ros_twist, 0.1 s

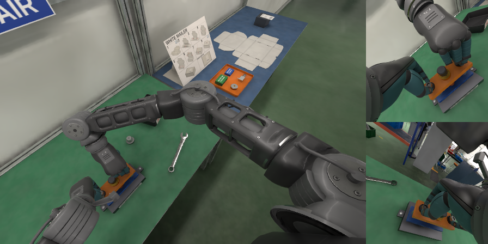R 484 -54 122, -2 1 -100, -99 17 2, 5, tips 16 32 124, 16 59 126, 6 45 62, -10 43 56. L 486 55 122, 1 1 -100, -99 16 -1, 4, tips 15 -33 124, 16 -59 125, 6 -45 63, -11 -43 56. Base. Camera 204 -55 701, 35 -43 -83, -78 -63 0

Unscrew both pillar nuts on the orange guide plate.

right_twist: {linear: {x: 0.000, y: 0.000, z: 0.000}, angular: {x: 0.00, y: 0.00, z: 0.00}}
right_gripper: {position: 0.000}
right_thumb: {thumb_x: 0.000, thumb_y: -0.071, thumb_z: 0.020}
right_index: {index_x: -0.010, index_y: 0.064, index_z: 0.024}
right_middle: {middle_x: 0.000, middle_y: 0.000, middle_z: 0.000}
right_ring: {ring_x: 0.000, ring_y: 0.000, ring_z: 0.000}
left_twist: {linear: {x: 0.000, y: 0.000, z: 0.000}, angular: {x: 0.00, y: 0.00, z: 0.00}}
left_gripper: {position: 0.000}
left_thumb: {thumb_x: -0.020, thumb_y: 0.075, thumb_z: 0.020}
left_index: {index_x: -0.006, index_y: -0.060, index_z: 0.020}
left_middle: {middle_x: 0.000, middle_y: 0.000, middle_z: 0.000}
left_ring: {ring_x: 0.000, ring_y: 0.000, ring_z: 0.000}
cmd_vel: {linear: {x: 0.000, y: 0.000}, angular: {z: 0.00}}
